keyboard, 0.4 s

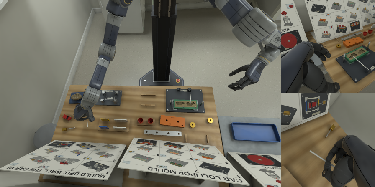R -393 796 267, 0 100 0, -96 0 -27, 0, tips 18 38 106, 19 52 107, 7 44 68, -10 40 60, -21 39 55. L 395 672 402, -59 81 5, 28 14 95, 66, tips 15 -7 124, 24 -87 125, 6 -87 125, -10 -40 66, -21 -39 59. Base. Camera 1647, -9 88 46, 100 10 0

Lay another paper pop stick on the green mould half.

R> d40 r64 w9 q12 middle 0 0 -2 ring 0 1 -1 little 0 1 -2
